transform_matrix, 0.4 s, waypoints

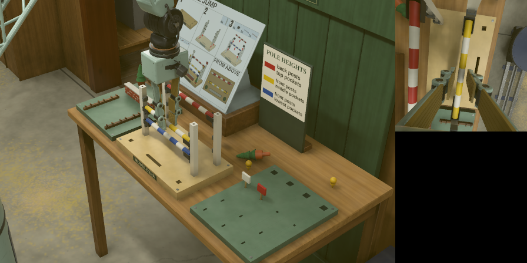R 735 156 943, 0 1 -100, -100 0 0, 29. Camera -106 -1128 1938, 50 66 -56, 80 -60 -1
matrix: 0.001 -1.000 0.002 0.735 -1.000 -0.001 0.006 0.156 -0.006 -0.002 -1.000 0.943; gripper: 0.029

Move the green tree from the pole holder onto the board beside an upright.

matrix: 0.001 -1.000 0.000 0.735 -1.000 -0.001 0.006 0.156 -0.006 0.000 -1.000 0.950; gripper: 0.032
